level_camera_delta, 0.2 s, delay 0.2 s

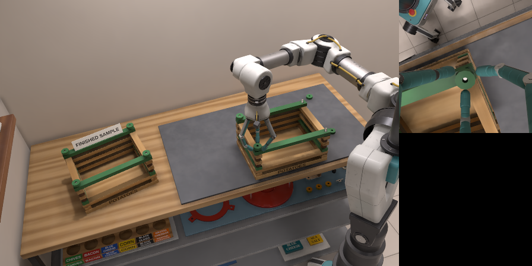R 106 966 990, 0 100 0, -80 0 60, 35, tips 0 -24 200, 21 12 200, -21 12 200. Base. Camera 1144, -7 66 74, 99 11 0

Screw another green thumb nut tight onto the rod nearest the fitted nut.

R500500500500386500500t500500500i500500500m500500500 B500500500
